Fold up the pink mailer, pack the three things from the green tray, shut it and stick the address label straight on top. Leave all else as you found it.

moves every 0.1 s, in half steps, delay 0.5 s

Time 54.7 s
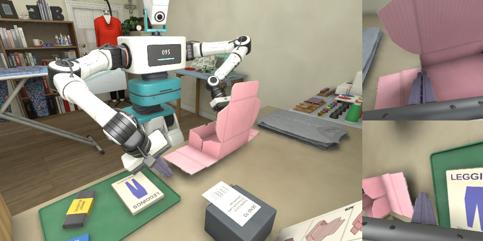C523 R491605381540582541420553471000e411528401 L567599446541568439423490438002e585512530

R542452540483480504500 L502528498509500498500
R532466532483480502540 L500528498509498496500
R528476529488480499540 L500528498510498494500
R531484527492480498540e522480501 L500530498511500494500
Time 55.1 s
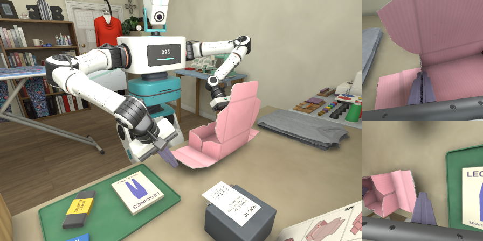C523 R497597386537585538421550465000e411525400 L567599445541568439423491437002e585512530

R542494532495480493540
R551504538500484490526
R554514545505490489500
R550522544508496490500
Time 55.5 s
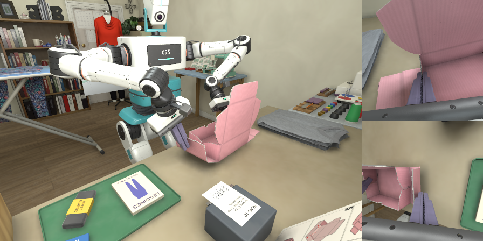C523 R505587394530590531427543447013e415518400 L567598445545568442423496436002e583511527

R542530540
R536534532
R530526529494500507500
R525522524487500513500
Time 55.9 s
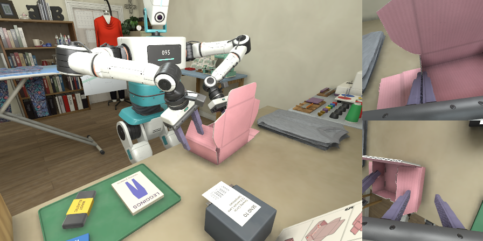C523 R514586402531589533437545437068e421516400 L566599445546568443423500437002e582510524

R517524514479500520497
R509530504474500525492
R501534496474500527500e568470517
R496536491473500529482
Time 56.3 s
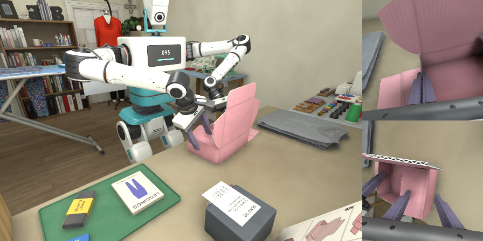C523 R522590410534587536439549438068e426520400 L566599445546568443423500437002e582510524

R492536488474500527500
R492538488476500523493
R485536482484500515500
R485528484495500505460
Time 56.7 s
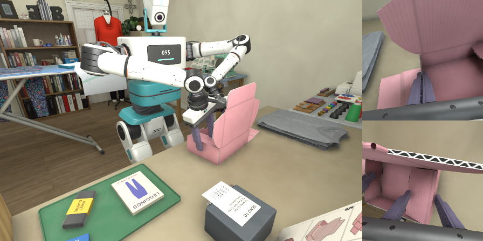C523 R525595414521595523434531432068e438516402 L566599445546568443423500437002e582510524

R490514488500500500460
R494504490500500502471
R494502490
R495502493
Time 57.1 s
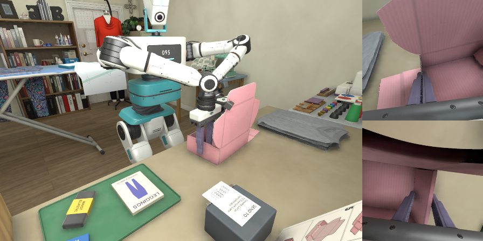C523 R523603412500600501430501429044e451512407 L566599445546568443422500437002e582510524

R502502498
hold
R502506498
R502512498
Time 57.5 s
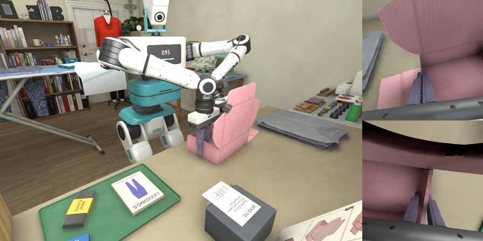C523 R521604410500600500430500429016e451512406 L566599445546568443422500437002e582510524

hold
hold
L502516500503500503520
L502504498
L502498500
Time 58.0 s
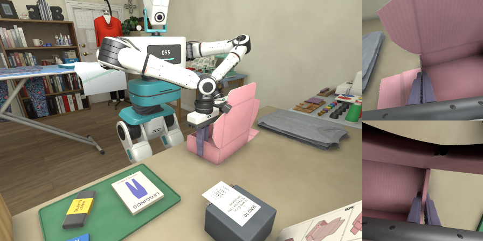C523 R520604409499600500430500429009e450512406 L566599445546568443422500437002e582510524

L500488502503498503500
L501450513503498507500
L506422528503498513500
L523442546509492535500
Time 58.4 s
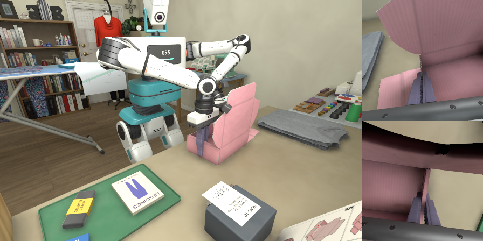C523 R520604409499600500430499429009e450512406 L566599445546568443422500437002e582510524

L535476555514486556500
L542492558514484567500e521514636
L544494559514486569500e517548627
L544498559515486571500e509554598
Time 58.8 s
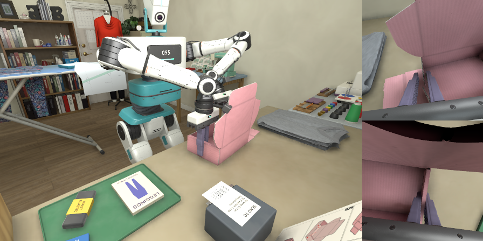C523 R521604409499600500430499429009e450512406 L566591447544571445423498436022e583506527

L541500558516486569478
L537506553512486566500
L536518549509488561500
L540552543501494543500
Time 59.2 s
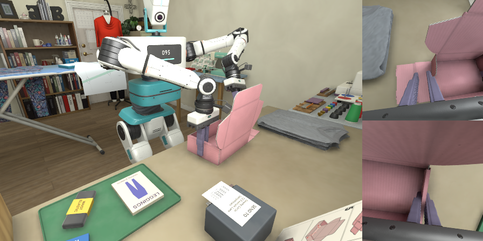C523 R521604409499600500430499429009e450512406 L574585460515588455435475428022e587501554

L539576537493496523500
L525556524494498511500
L510520508
R500512500
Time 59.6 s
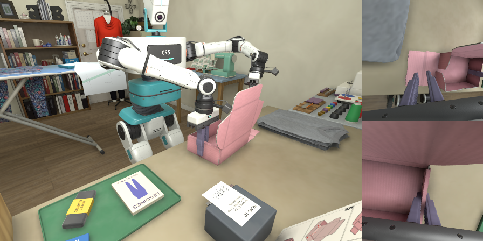C523 R521604409499600500430499429009e450512406 L583585472473589463463455419021e588511570

hold
hold
hold
hold
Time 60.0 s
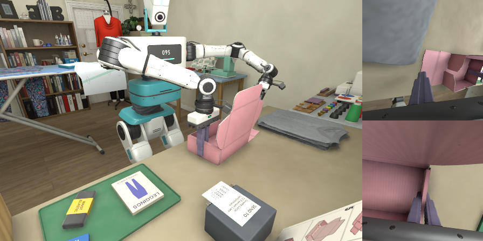C523 R521604409499600500430499429009e450512406 L589596479459582459473446420000e588520573

L498500500
hold
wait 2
R500512502505500497500 L500518498500498500500
R498512502508500493500 L498536498
